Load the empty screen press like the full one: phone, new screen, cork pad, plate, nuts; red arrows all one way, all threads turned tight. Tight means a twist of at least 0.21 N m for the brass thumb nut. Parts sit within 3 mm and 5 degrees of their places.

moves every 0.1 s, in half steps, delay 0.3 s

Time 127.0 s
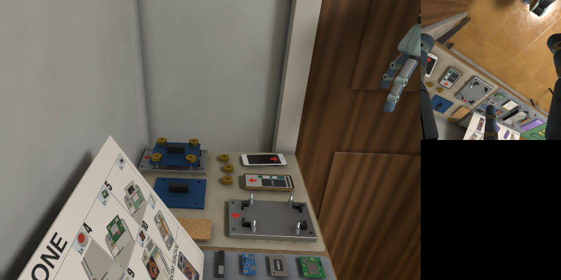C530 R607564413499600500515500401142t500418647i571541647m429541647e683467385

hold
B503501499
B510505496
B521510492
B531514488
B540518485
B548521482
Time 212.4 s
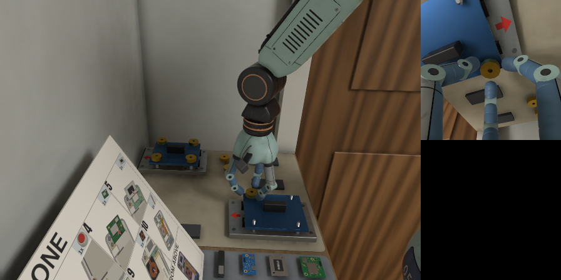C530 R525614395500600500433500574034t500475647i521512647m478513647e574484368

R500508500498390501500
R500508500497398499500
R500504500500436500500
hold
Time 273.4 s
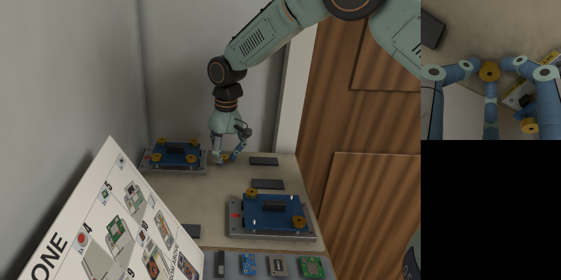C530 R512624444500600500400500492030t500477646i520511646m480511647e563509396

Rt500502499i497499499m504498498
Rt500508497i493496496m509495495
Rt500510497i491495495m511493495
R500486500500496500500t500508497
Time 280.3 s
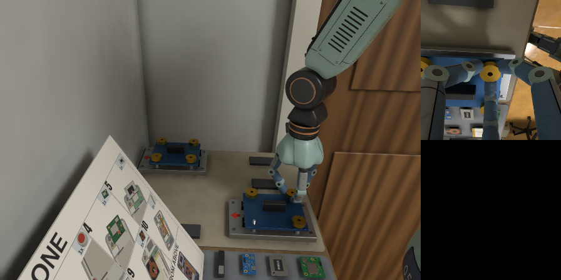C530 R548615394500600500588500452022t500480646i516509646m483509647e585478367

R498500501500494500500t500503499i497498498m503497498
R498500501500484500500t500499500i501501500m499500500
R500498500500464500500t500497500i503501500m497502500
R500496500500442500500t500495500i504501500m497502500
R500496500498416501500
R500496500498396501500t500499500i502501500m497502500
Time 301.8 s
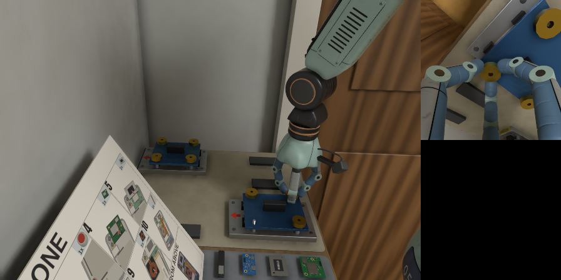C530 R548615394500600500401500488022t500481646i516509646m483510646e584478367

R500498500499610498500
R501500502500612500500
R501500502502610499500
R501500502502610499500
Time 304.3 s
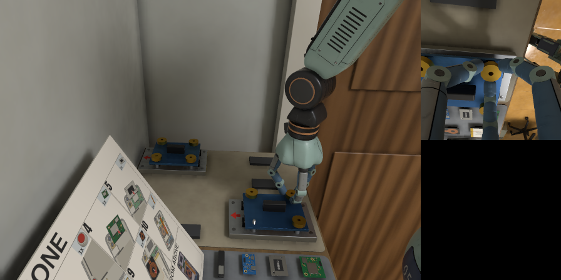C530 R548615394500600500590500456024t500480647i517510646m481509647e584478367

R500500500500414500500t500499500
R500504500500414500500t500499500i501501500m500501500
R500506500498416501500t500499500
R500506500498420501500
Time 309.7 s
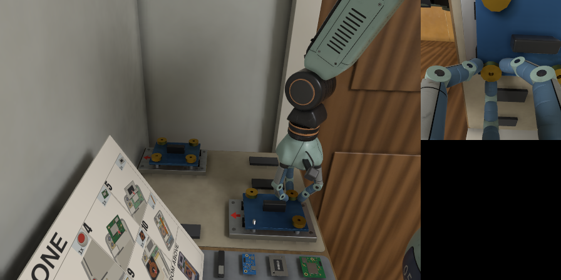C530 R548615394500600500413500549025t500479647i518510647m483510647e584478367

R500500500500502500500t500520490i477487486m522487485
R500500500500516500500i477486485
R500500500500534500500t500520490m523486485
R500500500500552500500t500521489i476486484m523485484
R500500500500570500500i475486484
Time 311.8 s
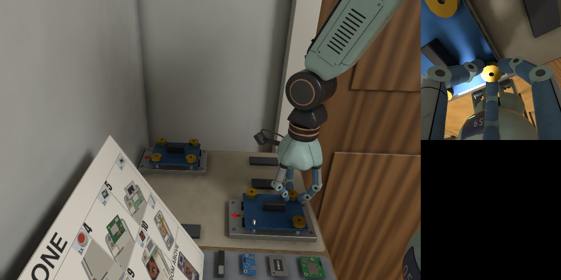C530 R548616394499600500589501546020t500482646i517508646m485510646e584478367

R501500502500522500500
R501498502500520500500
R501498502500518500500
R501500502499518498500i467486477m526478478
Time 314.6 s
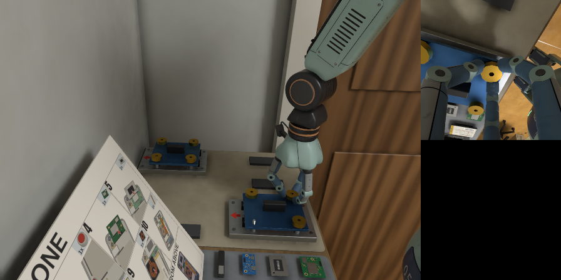C530 R548616394499600500597501476021t500482646i517508646m486511646e584478367

R502500499500510500500t501525486i465493477m524470476
R499498498t501525486
Rt501525485i466494478
Rt501525485m524469475
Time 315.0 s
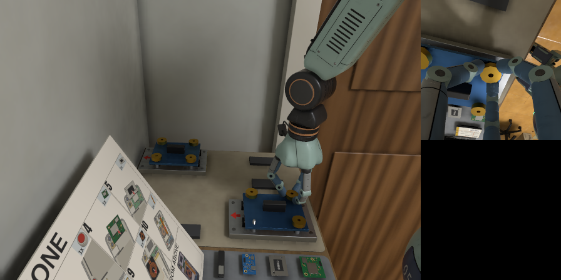C530 R548616395499600499595500470020t500482646i516507645m484512646e584478368

Rt501525486i466495478
Rt501520490i473493484m522476481
Rt500507497i490498496m508492496
Rt500499500i501501500m499500500
R499500496502502499500t500497500i502502500m497501500
Rt500495500i503503500m495501500
Rt500493500i504505500m494500500
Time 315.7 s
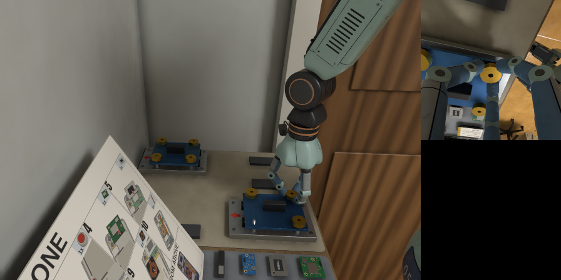C530 R548616395500600499595500468021t500482646i516507645m484513646e584478368

Rt500495500i504506500m496500500
Ri502504501m498499500
Ri500501501
hold
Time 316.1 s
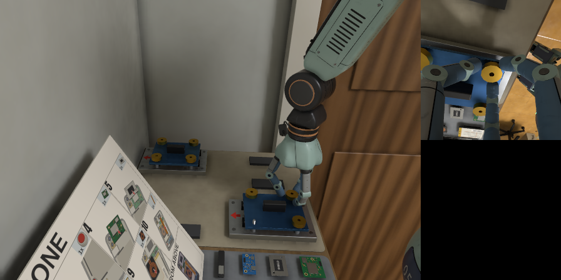C530 R548616394500600500595500468032t500476647i521510646m480514647e584478367

hold
R500476500500488500500t500499500i501500500m499500500
R493454498498472501500
R476460494499440503500
R460478491501408502500
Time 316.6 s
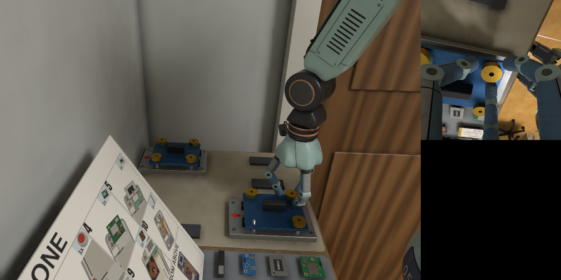C530 R548615394500600500595500469036t500474647i522513647m478513647e584478367

R449490489501394502500
R448498487501392502500
R448500487501388502500
R446500488501388502500
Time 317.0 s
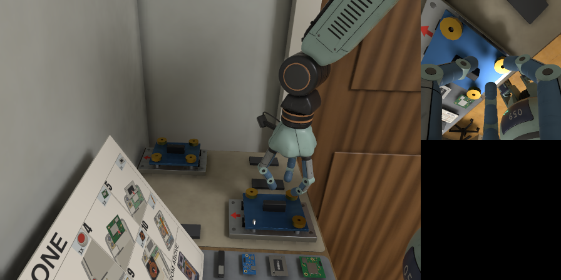C530 R542608393499600500598501521038t500473647i523513647m477513647e588476364

R446500486501388502500
R446500488501390502500
R445500489501390502500
R443500489501390504500
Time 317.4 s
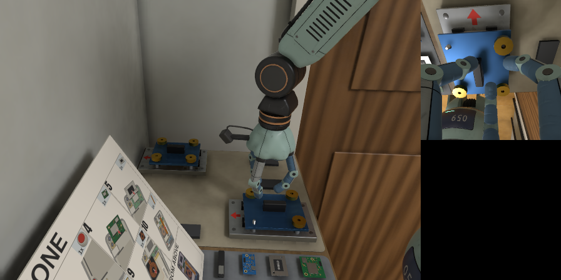C530 R528607389498600500539501592038t500473647i523513647m477513647e581479363

R440500488501388504500
R438500489503388503500
R439500491503390503500
R437500492503390501500
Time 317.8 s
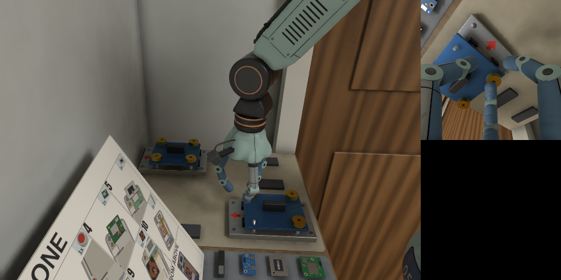C530 R517607387497600500467499594038t500473647i523513647m477513647e576482363

R435500492503390503500
R433500491503390503500
R431500492505388502500
R429500493505388502500
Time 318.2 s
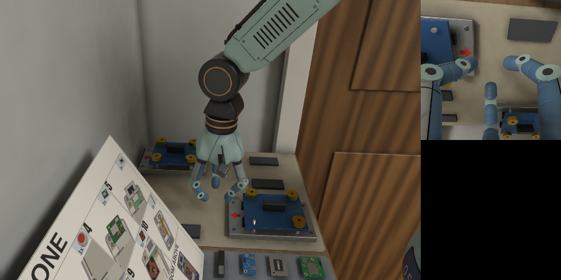C530 R504607384496600500408497538038t500473647i523513647m477513647e569486363

R427500493505388502500
R428500495505390502500
R425500494505388502500
R425500494505388502500
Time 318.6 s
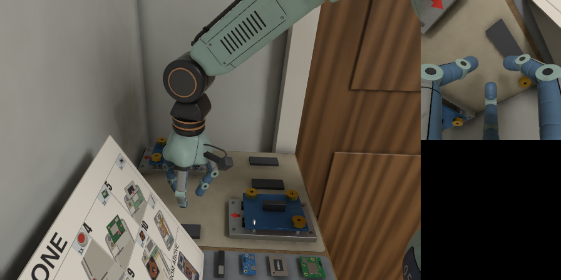C530 R488607382495600500411496455038t500473647i523513647m477513647e561493363

R427502493506390504500
R430506494508392504500
R447522496507408502500
R464538496505426502500
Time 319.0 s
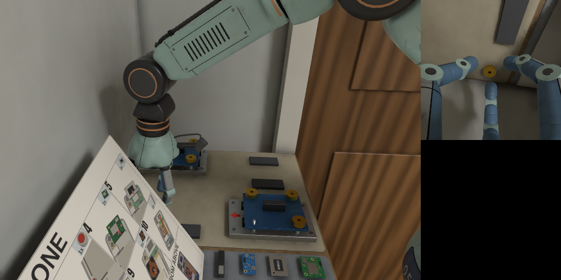C530 R472607380494600500475498403038t500473647i523513647m477513647e552503363

R482542498503448501500
R496538500501468502500
R500522500501486502500
hold
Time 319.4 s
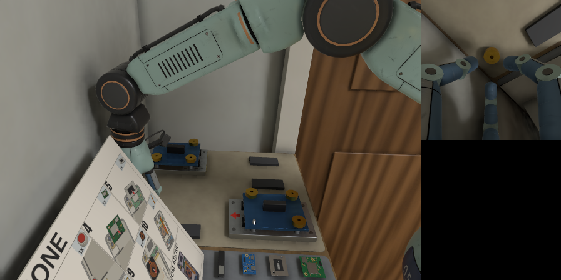C530 R461613379493600500538503407038t500473647i523513647m477513647e545515363

hold
R503516501
R504530500500502500500
R502532499
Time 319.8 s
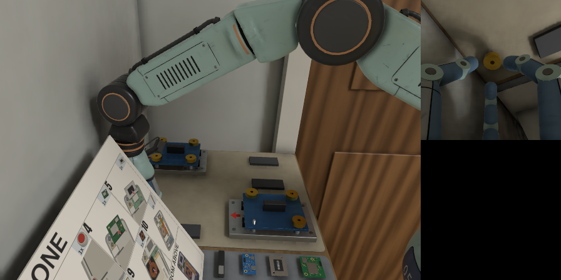C530 R461617379493600500547503412038t500473647i523513647m477513647e543517364

R500526500
R500516500
hold
hold
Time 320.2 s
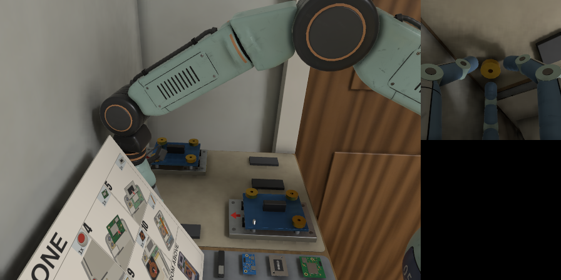C530 R462623379493600500546503411038t500473647i523513647m477513647e542519364

hold
Rt500505500i496498500m504498500
hold
Rt500505500i496498500m504497500
Rt500505500i496498500m504497500
Rt500505500i496498500m504497500
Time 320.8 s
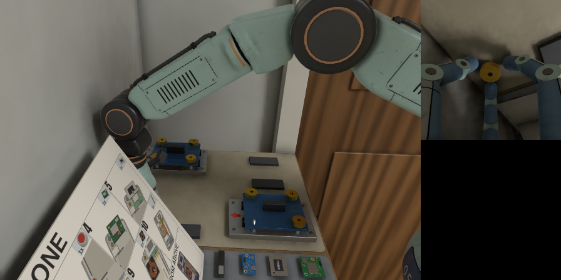C530 R462624379493600500546503411036t500474647i523513647m478513647e542520364

Rt500499500i496498500m501500500
Rt500501499i499499499m502499499
Rt500506497i494497497m507496496
Rt500511496i490494495m512493494
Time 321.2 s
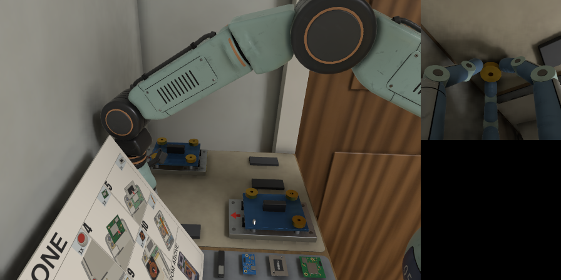C530 R462624379493600500546503411025t500480647i518510647m482510647e542520364

Rt500509497i491495496m510494495
R500484500500498500500
R502458499500496500500t500507497
R521434499500490500500
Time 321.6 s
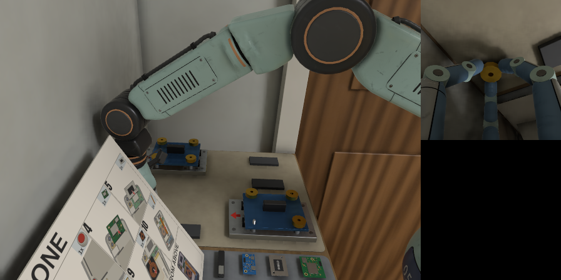C530 R462624379493600500546503411023t500481646i517510646m483510646e542520364

R554420495502482499500
R589434492501474497500t500508497i490494496m510494496
R617466488500468496500i490494495m511493495
R630492488500466496500t500509496i489493494m512492494
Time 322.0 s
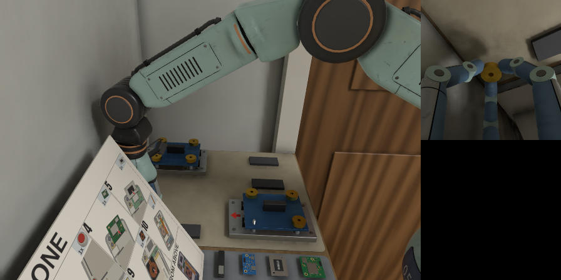C530 R463616379493600500550503413023t500481646i517510646m483510646e545514364

R634500486500466496500t500511495i487492493m514492493
R632500487500466496500
R634500486499466496500
R622504489499470496500
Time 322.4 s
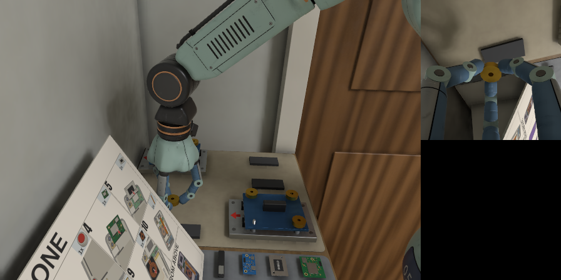C530 R487607377494600500568504426022t500481646i516510646m483509646e560494361

R603508491500474496500
R570516493500480496500
R531526497499490496500
R508524499499496498500t500509496i490494495m511493494
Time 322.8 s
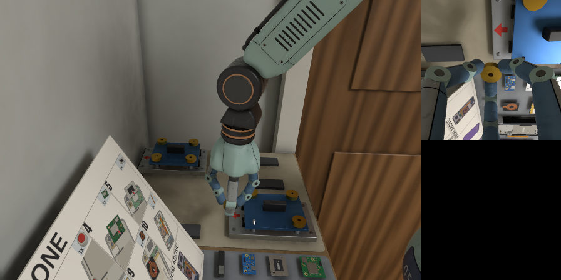C530 R515607375496600499583503445022t500481646i516510646m483510646e575481359

R500512500t500507497i492495496m509494496
hold
hold
R501504497501500497500
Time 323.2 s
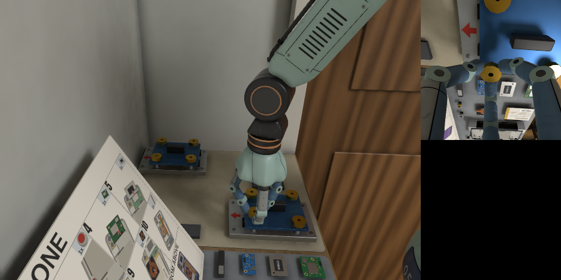C530 R525612374498600498588501453022t500481646i516510646m483510646e577480359

R500510496
R499512496501500497500
R500510500
hold
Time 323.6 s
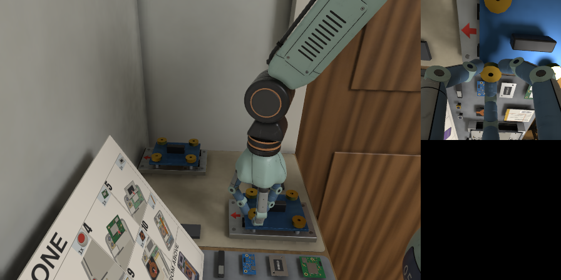C530 R525612374498600499589501453022t500481646i516510646m483510647e577481359

hold
hold
R500500500500520500500
R500500500500542500500
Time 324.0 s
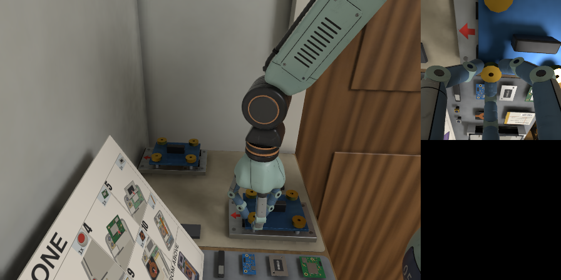C530 R525614374499600499589500453022t500481646i517510646m483509646e575482359

R500500500502564499500
R500500500502582499500
R500500500502596499500
R501500502502604499500t500509496i489494494m511492494
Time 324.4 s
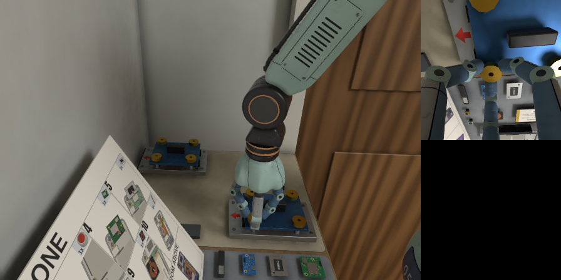C530 R525615374499600499576500435023t500481646i517509646m483510646e575482359

R501500502500608500500t500510496i488493494m512492494
R502500499500610500500t500510495i487492493m513491493
R502500499502610499500
R500500500502610499500
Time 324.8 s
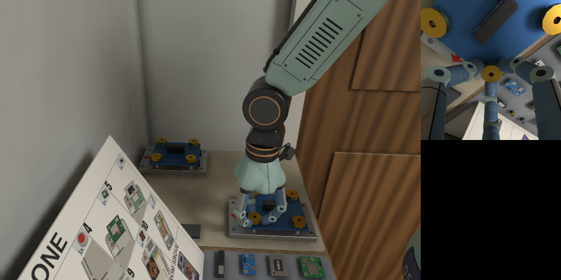C530 R525615374499600501513501401022t500481646i517510646m483510646e575482359

R500500500500610500500t500510496
R503500501500610500500
R503500501500610500500
R502500499500608500500
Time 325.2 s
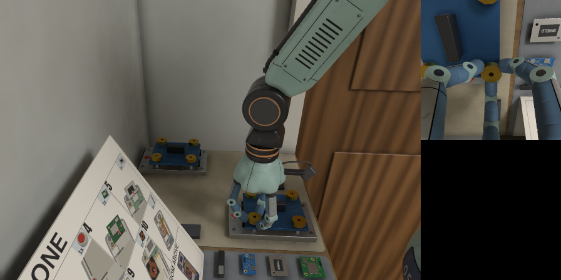C530 R525615374500600501435501424022t500481646i517509646m484510646e575482359

R502500499501608497500
R500500500501608497500
R500500500500610500500
R502500499501610502500
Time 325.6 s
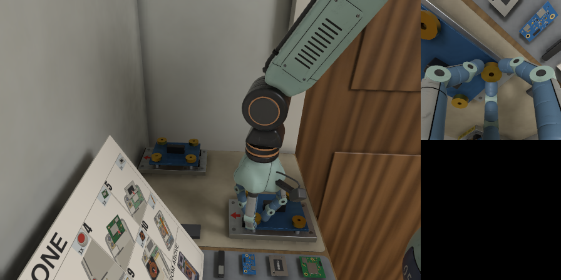C530 R525615374500600501400500496022t500482646i517509646m484510646e575482359

R502500499503608501500i486493493m512490493
R500500500502608499500
R500500500500610500500
R502500499500610500500
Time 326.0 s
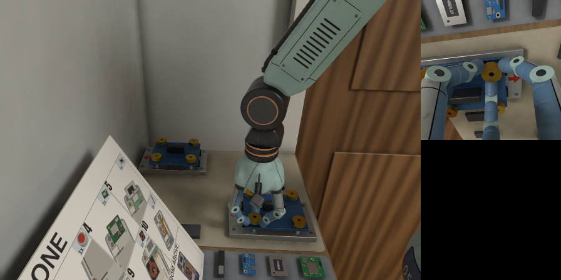C530 R525615374501600500430500571022t500482646i517509646m484510646e575482359

R502498499502608499500
R500500500502608499500
R500500500503606501500
R503498501503610501500
